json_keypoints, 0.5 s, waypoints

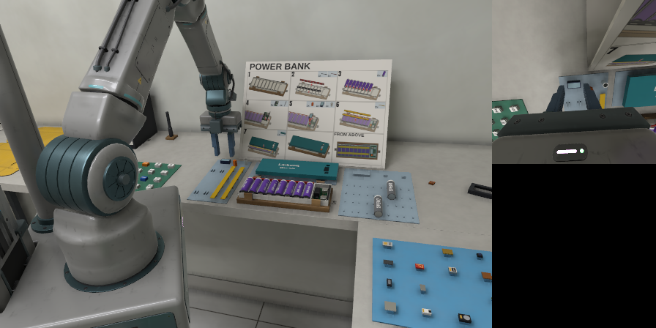R 306 468 37, 0 0 -100, 88 -47 0, 36. Base. Camera 221 -529 501, 13 88 -46, 98 -19 -8
{"arm": {"points": [305.9, 468.1, 157.4, 281.3, 480.8, 37.3, 330.9, 454.5, 37.5]}, "base": [0.0, 0.0, 0.000]}

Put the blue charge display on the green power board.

{"arm": {"points": [305.6, 468.3, 137.3, 281.0, 481.1, 17.2, 330.5, 454.9, 17.3]}}
